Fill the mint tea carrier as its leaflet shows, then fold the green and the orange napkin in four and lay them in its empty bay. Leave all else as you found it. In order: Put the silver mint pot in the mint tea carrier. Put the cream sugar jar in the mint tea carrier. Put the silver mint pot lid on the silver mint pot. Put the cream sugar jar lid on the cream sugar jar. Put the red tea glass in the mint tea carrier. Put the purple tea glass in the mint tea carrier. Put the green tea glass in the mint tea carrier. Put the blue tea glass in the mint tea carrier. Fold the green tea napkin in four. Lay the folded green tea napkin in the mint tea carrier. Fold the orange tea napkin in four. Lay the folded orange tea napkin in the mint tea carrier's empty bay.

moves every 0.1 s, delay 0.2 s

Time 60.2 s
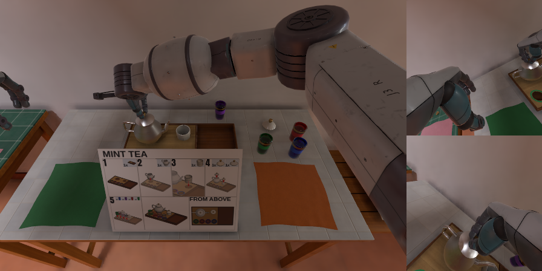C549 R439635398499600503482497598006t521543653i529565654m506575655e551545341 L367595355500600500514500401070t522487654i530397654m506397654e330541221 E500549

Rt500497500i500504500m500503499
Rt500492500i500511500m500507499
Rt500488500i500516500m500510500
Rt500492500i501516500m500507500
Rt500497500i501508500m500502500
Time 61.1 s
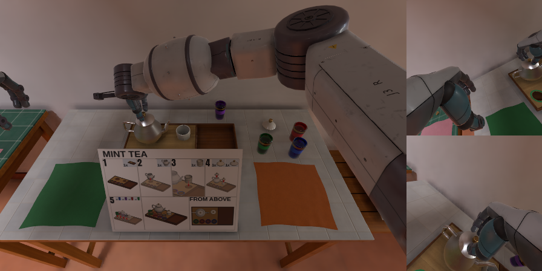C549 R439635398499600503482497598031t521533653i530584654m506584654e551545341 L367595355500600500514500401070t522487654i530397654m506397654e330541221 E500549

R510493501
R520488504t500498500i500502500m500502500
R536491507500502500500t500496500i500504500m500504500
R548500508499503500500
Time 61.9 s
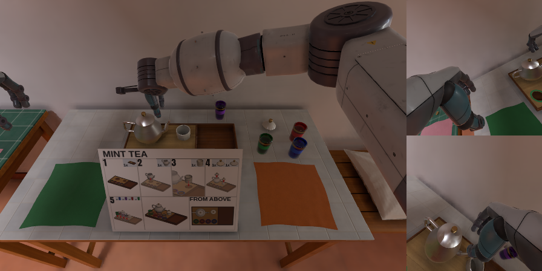C549 R462633402499600503485497599038t521529653i530587655m506587654e573542340 L367595355500600500514500401070t522487654i530397654m506397654e329541221 E500549

R553510509e540502491
R554511509499502500500e539502489
R554510509499502500500e538501488
R553510509500502500500e536501487
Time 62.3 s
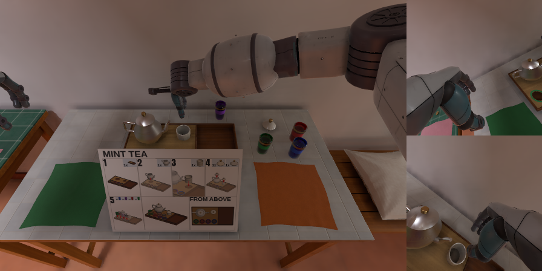C549 R484638406500600502487498599038t521529653i530587655m506587654e591543336 L367596355500600500514500401070t522487654i530397654m506397654e330541221 E500549

R553512508500502500500e535503486
R553509509500502500500e534502485
R554510509499502500500e532502485
R554512508499502500500e531503485
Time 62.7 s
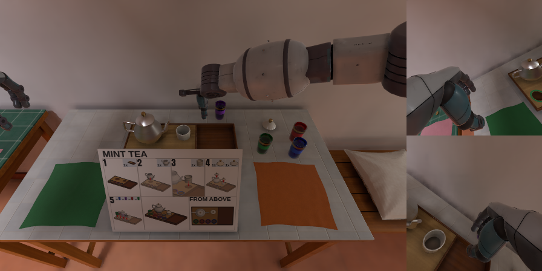C549 R507642410500600502490498599038t521529653i530587655m506587654e606544330 L367595355500600500514500401070t522487654i530397654m506397654e330541221 E500549

R554510509e529502484
R553510509500502500500e527502484
R553510509e525502484
R553512508499502499500e524504484
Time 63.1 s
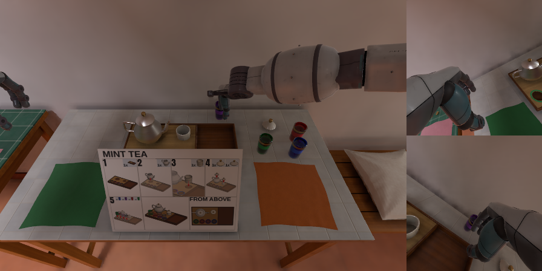C549 R529647413500600501492499600038t521529653i530587655m506587654e618544323 L367595355500600500514500401070t522487654i530397654m506397654e330541221 E500549

R554510509499502499500e522503484
R554510509500502500500e521502485
R553510509500502500500e519502486
R553511509500503500500e517503487
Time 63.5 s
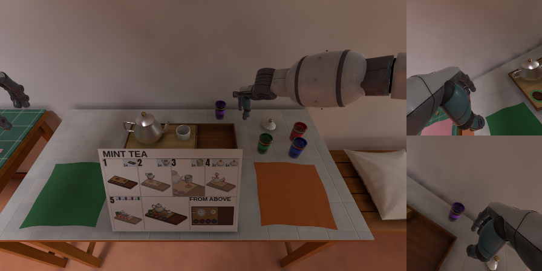C549 R552651417500600500495500600038t521529653i530587655m506587654e628546317 L367596355500600500514500401070t522487654i530397654m506397654e330541221 E500549

R552512509e514504488
R549514508500502500500e511505489
R539514506e507506493
R525513504500501500500
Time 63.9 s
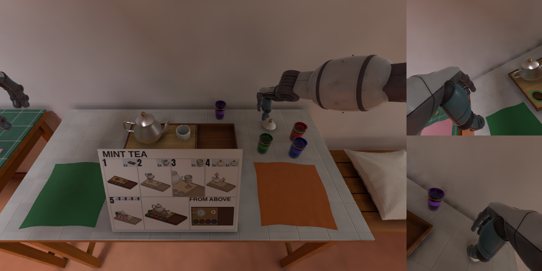C549 R574656421500600500498500600038t521529653i530587655m506587654e634547312 L367595355500600500514500401070t522487654i530397654m506397654e330541221 E500549

R512511501
hold
R500499501
hold
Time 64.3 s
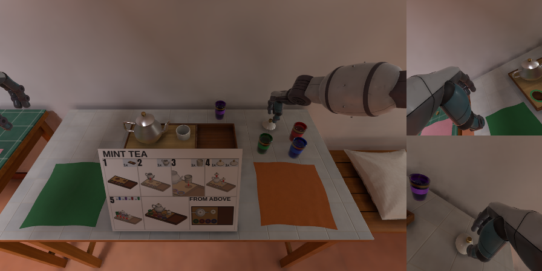C549 R583661423500600500499500600038t521529653i530587655m506587654e635549311 L367596355500600500514500401070t522487654i530397654m506397654e330541221 E500549

hold
hold
R497508501
R495516502
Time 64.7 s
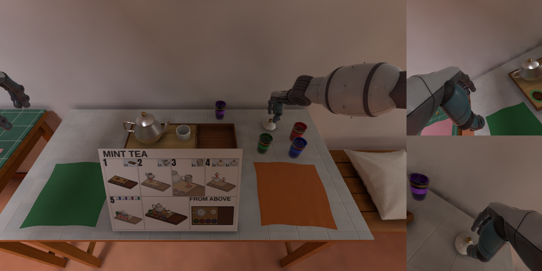C549 R583661423500600500499500600038t521529653i530587655m506587654e635549311 L367596355500600500514500401070t522487654i530397654m506397654e330541221 E500549

R495520501
R497516501
R500509501
hold
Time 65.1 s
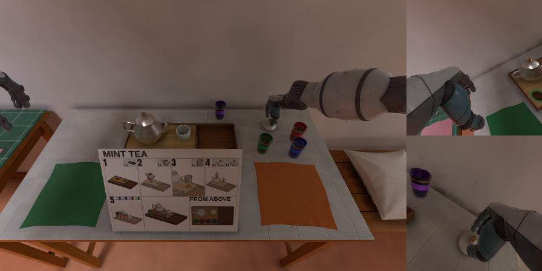C549 R582668423500600500499500600038t521529653i530587655m506587654e633554312 L367596355500600499514499401070t522487654i530397654m506397654e330541221 E500549

hold
Rt500502500i500498500m500499500
Rt500505500i500494500m500495500
hold
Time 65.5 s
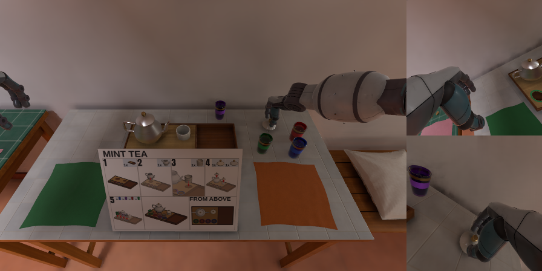C549 R582669424500600500499500600038t521529653i530587655m506587654e632555313 L367596355500600500514500401070t522487654i530397654m506397654e330541221 E500549

Rt500504500i500494500m500495500
Rt500503500i500494500m500495500
Rt500503500i500494500m500495500
Rt500503500i500494500m500495500
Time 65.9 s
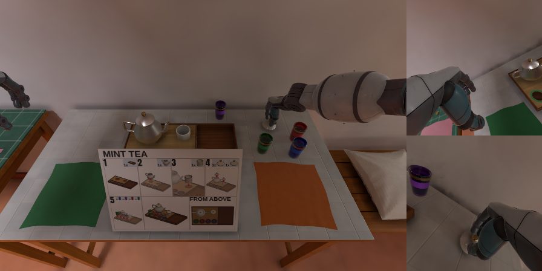C549 R582669424500600500499500600025t521534653i530579655m506581654e633555313 L367596355500600500514500401070t522487654i530397654m506397654e330541221 E500549

Rt500503500i500494500m500495500
Rt500504500i500494500m500495500
Rt500504500i500494499m500495500
Rt500504500i500493499m500495500
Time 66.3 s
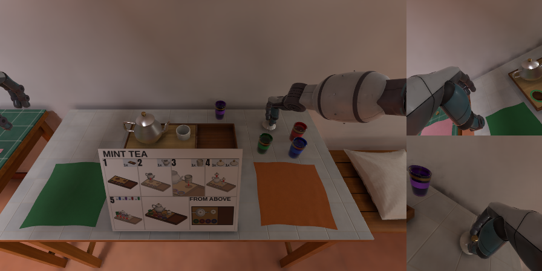C549 R582669424500600500499500600015t521538653i530572655m506575654e633555313 L367596355500600500514500401070t522487654i530397654m506397654e330541221 E500549

Rt500504500i500494500m500495500
Rt500499500i501500500m500495500
Rt500504499i500498499m500499499
Rt501512497i500494497m500498498
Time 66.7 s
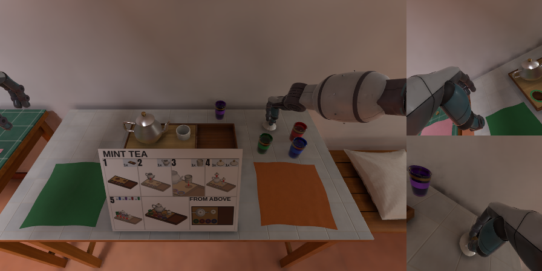C549 R582669424500600500499500600009t521539654i530567655m506570655e633555313 L367596355500600500514500401070t522487654i530397654m506397654e330541221 E500549

Rt501514496i499493497
Rm500497498
Rt501512497i499493498m501494498
hold
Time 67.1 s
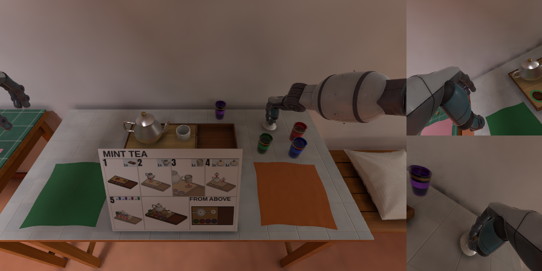C549 R582669424500600500499500600006t521542653i530566654m505571654e633555313 L367596355500600500514500401070t522487654i530397654m506397654e330541221 E500549

hold
Rt501513496i500493497
R499498499m500494497
R494490498i500493497
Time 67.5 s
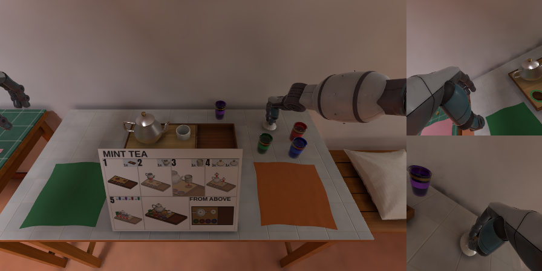C549 R582669424500600500499500600006t521542653i530565654m506570655e633555313 L367596355500600500514500401070t522487654i530397654m506397654e330541221 E500549

R486480497t502514496e501487502
R471477495500499500500i499492497m501493497e497485504
R458479491500497500500e493489507
R450482490500497500500t502516495i499491497e490493509
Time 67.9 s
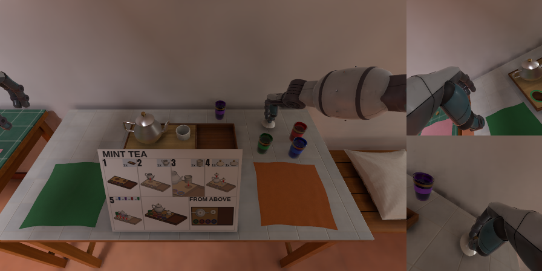C549 R576662422500600501499499600005t522543653i530565654m505571655e633550313 L367595355500600499514499401070t522487654i530397654m506397654e329541221 E500549

R449487490500497500500e487496511
R448490489500497500500t502517494i500490496m501491496e484498513
R449489490e483497513
R448490489500498500500e481498514
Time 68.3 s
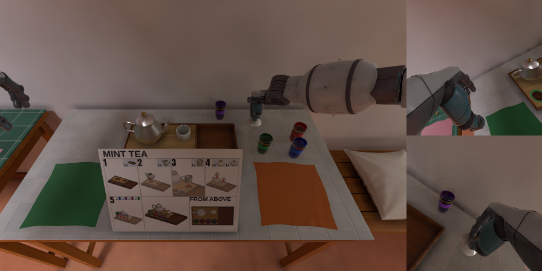C549 R555656417500600501495499600005t522543653i530565654m506571655e628548317 L367595355500600499514499401070t522487654i530397654m506397654e330541221 E500549

R449491488500497500500e479499515
R448489489500497500500e478498515
R448490489500498500500e476498515
R448491489500498500500e474499515
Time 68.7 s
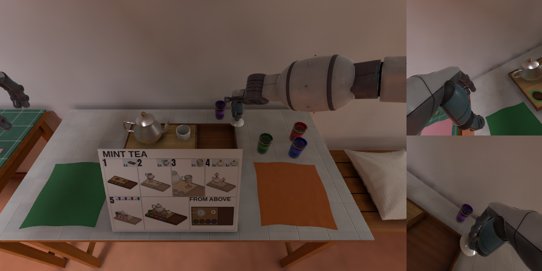C549 R533651412500600502491498600004t522543653i531564654m506571655e619547323 L367595355500600500514500401070t522487654i530397654m506397654e330541221 E500549

R449490489500498500500e473498515
R449490489500497500500e471498515
R448490489500497500500e470499515
R448489490501497500500e468499514
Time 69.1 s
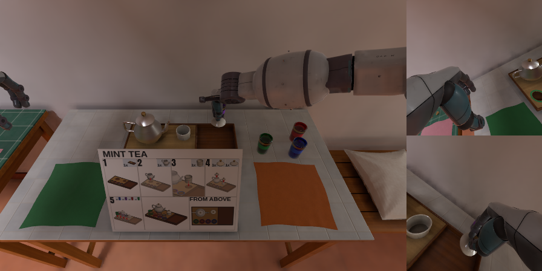C549 R511648407500600502488498599004t522543653i531564654m506571655e608547329 L367596355500600499514499401070t522487654i530397654m506397654e330541221 E500549

R448493488e467500514
R449495489501497501500e465501513
R452499489e466503511
R463503493501498500500
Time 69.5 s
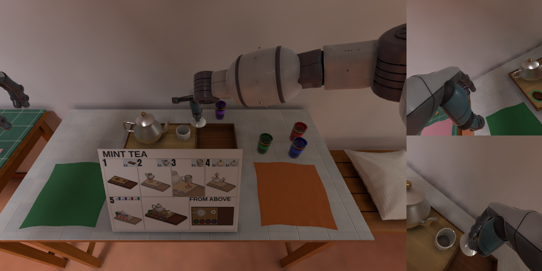C549 R489644403500600503484497599004t522543653i531563654m506571655e594547335 L367595355500600499514499401070t522487654i530397654m506397654e330541221 E500549

R477510494
R490510497t502517495i499493497m500490496
R498503500
hold
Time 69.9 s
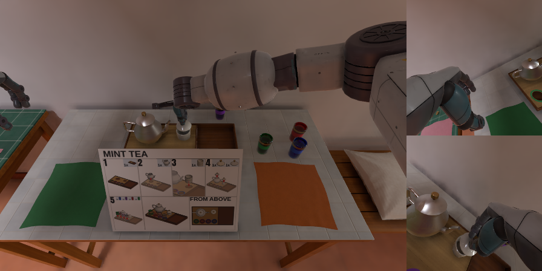C549 R478647400500600503483497598004t522543653i531563654m506571655e585550338 L367596355500600499514499401070t522487654i530397654m506397654e330541221 E500549

hold
hold
hold
R500501500
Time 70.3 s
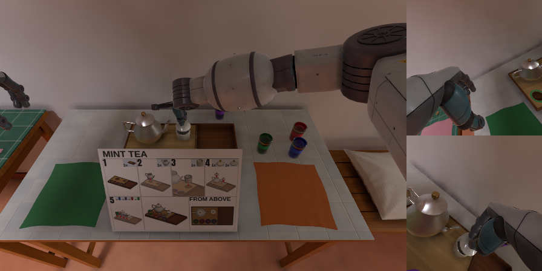C549 R478647400500600504483496598003t522544653i531564654m505571655e585550338 L367595355500600500514500401070t522487654i530397654m506397654e330541221 E500549

R500503501
R499505501500499500500
R499505500m501489495
R499505500
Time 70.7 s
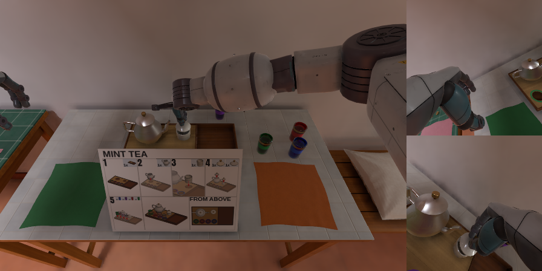C549 R478648401500600503482497598003t522544653i531564654m505571655e585551338 L367595355500600500514500401070t522487654i530397654m506397654e330541221 E500549

R499506500
R499506500
R500506500
R500505500
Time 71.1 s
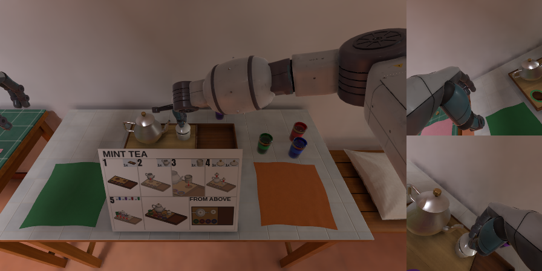C549 R478651401500600503482497598003t523544653i531564654m505570655e584553338 L367596355500600500514500401070t522487654i530397654m506397654e330541221 E500549

R500505500
R500505500t500515495m502490495e498500501
R500506500
R500506500
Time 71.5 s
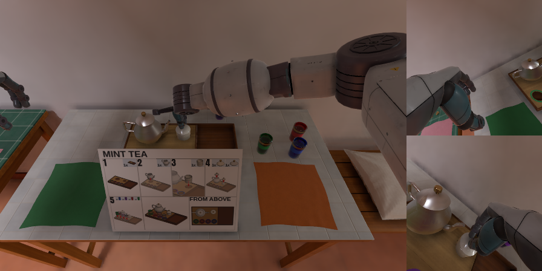C549 R478653401500600503482497598003t523544653i531564654m505570655e583554338 L367595355500600500514500401070t522487654i530397654m506397654e330541221 E500549

R500500500
hold
hold
hold
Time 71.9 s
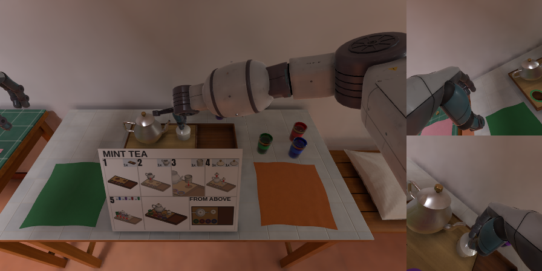C549 R477653401500600504482496598003t523543653i531564654m506570655e583554338 L367595355500600499514499401070t522487654i530397654m506397654e330541221 E500549

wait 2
Rt499512496i499495498m500492496
Rt500504499i500498500m500497499
Rt500499500i500501500m500501500
R501500500
Rt500499500i500501500m501501500
Ri500501500
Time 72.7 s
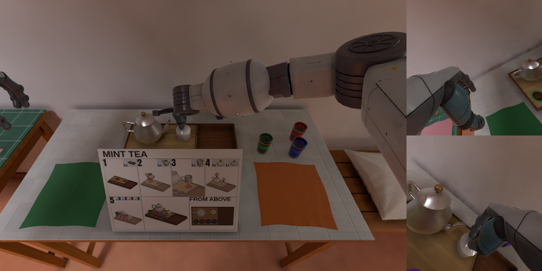C549 R478653401500600504482496598006t523542653i531564654m505571655e583554338 L367595355500600500514500401070t522487654i530397654m506397654e330541221 E500549

Rt500497500i500504500m500502500
Rt500493500i500510500m500508499
Rt499489500i500517500m500510499
Rt499492500i499518500m500510499
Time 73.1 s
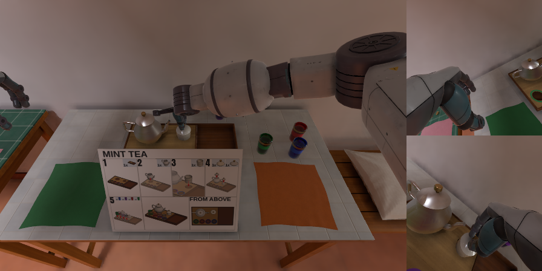C549 R478653401500600504482496598013t523539653i531569654m506575655e584554337 L367595355500600500514500401070t522487654i530397654m506397654e330541221 E500549

Rt499497500i499510501m500505500
Rt500501500i499502501m500501500
hold
Rt500501500
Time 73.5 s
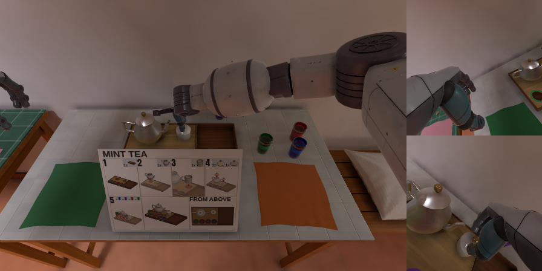C549 R478653401500600504482496598032t522532653i530585655m506584654e584554337 L367595355500600500514500401070t522487654i530397654m506397654e330541221 E500549

hold
hold
R509492500
R521484501499500500500t500498500i500502500m500502500
R538483502498500500500t500495500i500506500m500506500e532483492
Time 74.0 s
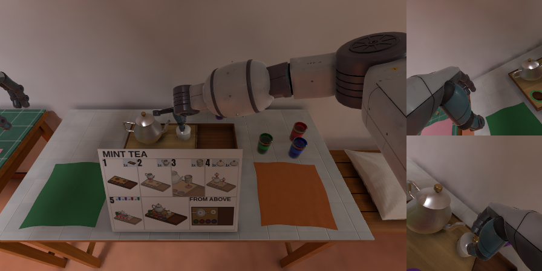C549 R479652400500600503482497598030t522532653i530583655m506583654e585553337 L367595355500600499514499401070t522487654i530397654m506397654e330541221 E500549

R550490501497500500500t500491500i500509500m500509500e539484488
R557496500496500500500t500489500i500511500m500510500e543488485
R557498501496500499500t500489500i500511500m500511500e542490483
R557500501497500499500t500489500i500511500m500511500e540492481
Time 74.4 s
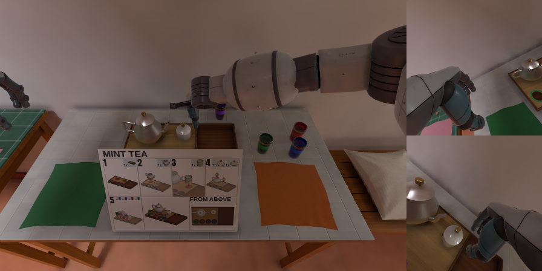C549 R498647401500600500482500598047t522524653i530592655m506592654e601547332 L367595355500600500514500401070t522487654i530397654m506397654e330541221 E500549

R556499502497500500500t500489500i500511500m500511500e539491480
R557499501497500500500i500507500e537491479
R557502499497500499500e535493479
R557499501497501499500e533492478
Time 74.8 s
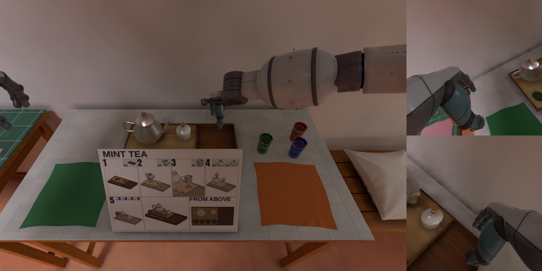C549 R522647401501600496481504598073t521511653i530605655m506605654e618544324 L367596355500600500514500401070t522487654i530397654m506397654e330541221 E500549

R557500501e531493477
R557500501497500500500e530493476
R557500501497500500500e528494477
R557500501497500499500e526495478
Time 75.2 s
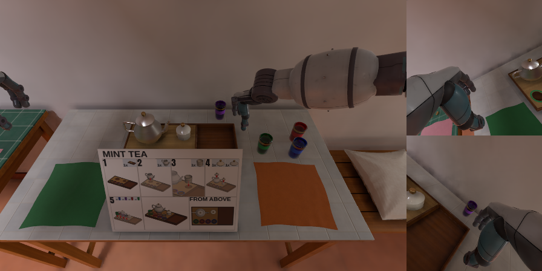C549 R546647402501600493482507598075t521510653i530606655m506606654e631541314 L367595355500600500514500401070t522487654i530397654m506397654e330541221 E500549

R556500501497500499500e524495478
R556499501e522495477
R557499501498501499500e520496478
R557500500497501499500e518498480
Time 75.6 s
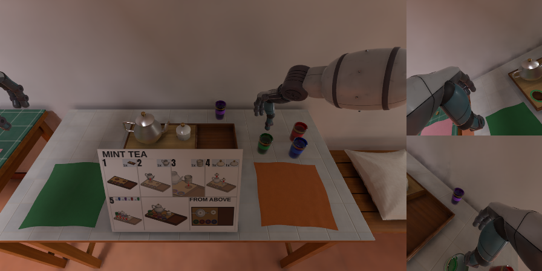C549 R570647402502599489482511598075t521510653i530606655m506606654e642538304 L367595354500600500514500401070t522487654i530397654m506397654e330541220 E500549

R557503500496500499500e516500481
R556502501497500500500e514501483
R553503502497500500500e512502485
R543508500e508505490
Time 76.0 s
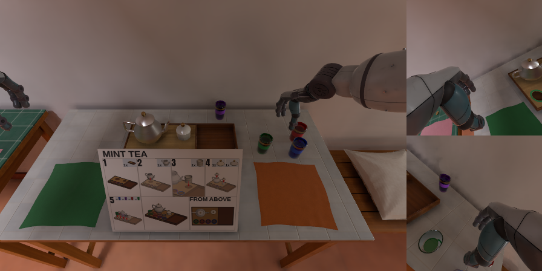C549 R594647402503599485482515597075t521510653i530606655m506606654e649538296 L367595355500600500514500401070t522487654i530397654m506397654e330541221 E500549

R529509500
R514505501
R504505500
R499501501500500499500
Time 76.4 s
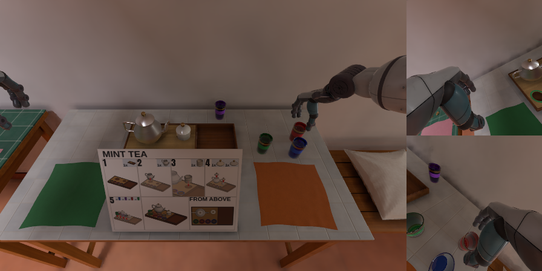C549 R607651402502599483482517597075t521510653i530606655m506606654e652541293 L367595355500600500514500401070t522487654i530397654m506397654e329541221 E500549

hold
hold
hold
R500511501
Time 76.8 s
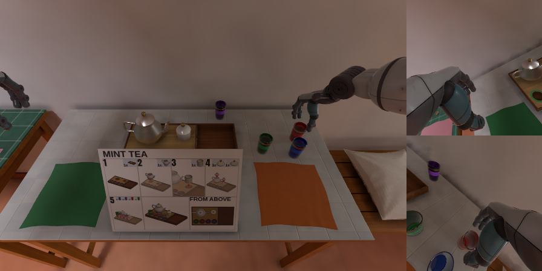C549 R608651403503599483482517597075t521510653i530606655m506606654e652541293 L367595355500600500514500401070t522487654i530397654m506397654e330541221 E500549

R500522502
R500528501
R501523501e495508507
R500513499
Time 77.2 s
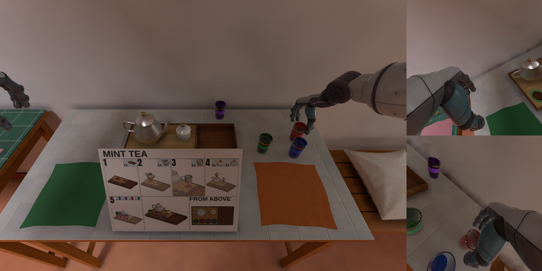C549 R608658403503598483482517597075t521510653i530606655m506606654e650544295 L367596355500600499514499401070t522487654i530397654m506397654e330541221 E500549

R500504499
R500499500
Rt500504500i500499500m500498500
Rt500507500i500496500m500495500
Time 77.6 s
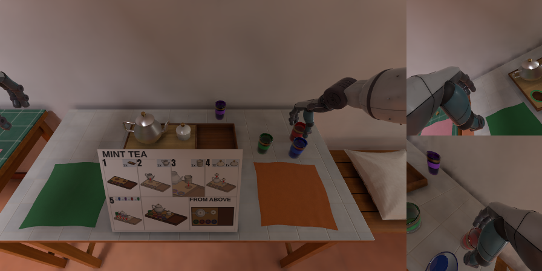C549 R607661403503599483482517597075t521510653i530606655m506606654e649545296 L367595355500600500514500401070t522487654i530397654m506397654e330541221 E500549

hold
Rt500505500i500495500m500495500
Rt500504500i500495500m500495500
Ri500495500m500495500
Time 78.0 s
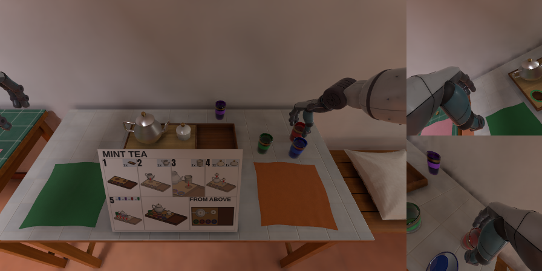C549 R607662403503599483482517597064t522517653i530602655m506601654e649545296 L367595354500600500514499401070t522487654i530397654m506397654e330541221 E500549

Rt500503500i500495500m500495500
Rt500503500i500495500m500495500
Rt500503500i500495500m500495500
Rt500504500i500495500m500495500
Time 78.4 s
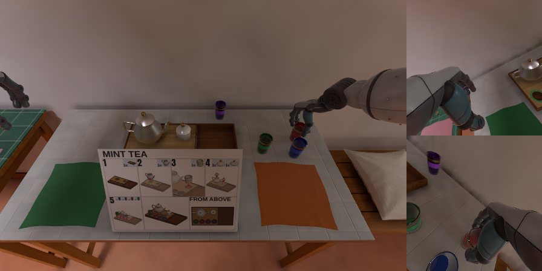C549 R607661403503599483482517597054t522520653i530595655m506595654e649545296 L367595355500600500514500401070t522487654i530397654m506397654e330541221 E500549

Rt500504500i500494500m500501500
Rt500499500i500494500
Rt500504499i500497499m500498499
Rt501513498i500492498m500494499
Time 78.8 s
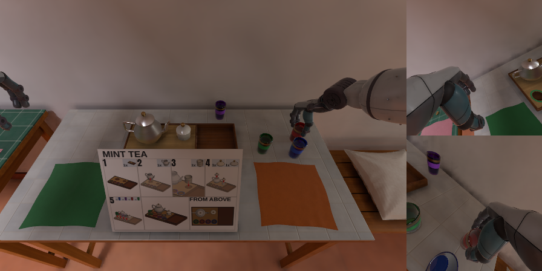C549 R607661403503599483482517597050t522521653i530591655m506594654e649545296 L367595354500600500514500401070t522487654i530397654m506397654e330541221 E500549

Rt501523496i500488497m500492498
Rt501523496i500487498m500492499
Ri500486497m500491498
hold
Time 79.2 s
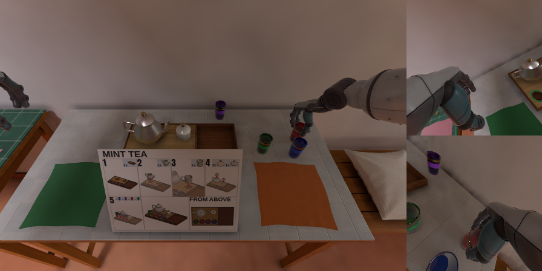C549 R607661403503599483482517597046t522524653i530589654m506592654e649545296 L367595354500600500514500401070t522487654i530397654m506397654e330541221 E500549

Rt502522496
Ri499486497
hold
R500498500
R500486500500499500500
R498471500500498500500
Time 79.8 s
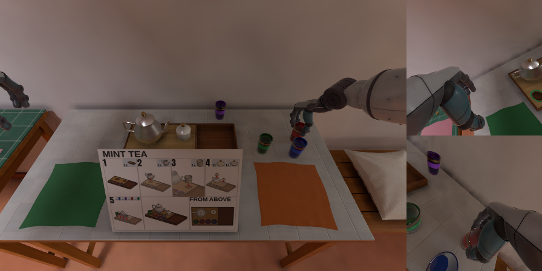C549 R607661403503599483482517597046t522524653i530589654m505592654e649545296 L367595354500600500514500401070t522487654i530397654m506397654e330541221 E500549

R493457499500497500500e507481490
R485451497500496500500e506479491
R474452494500493501500e504480493
R463460492499489501500
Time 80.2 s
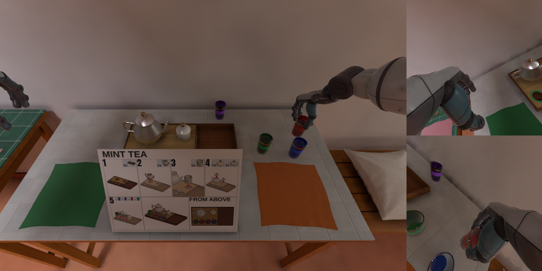C549 R605645402504599484478516596046t522524653i530589654m505592654e652538292 L367595355500600500514500401070t522487654i530397654m506397654e329541221 E500549

R454474490499486500500
R447485489499485500500e492493510
R444494488500486501500e489495514
R444498488500487501500e487496516
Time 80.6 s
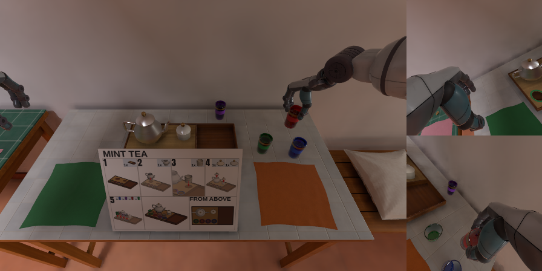C549 R587633398507599485461517591046t522524653i530589654m505592654e651534294 L367596355500600499514499401070t522487654i530397654m506397654e330541221 E500549

R444502487500487501500e485499519
R444502487500488501500e483500520
R444501487500488501500e481500521 L500500500
R444500488500488501500e480499521
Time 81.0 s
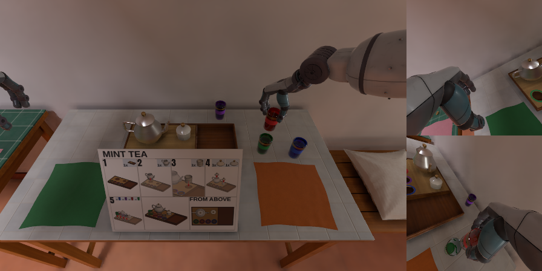C549 R563633392509599487445516582046t522524653i530589654m505592654e645532301 L367595354500600499514499401070t522487654i530397654m506397654e330541221 E500549

R444503487500487501500e478501523
R444503488500487501500e476502523
R444501488500488501500e474501523
R444501487500488501500e472501523
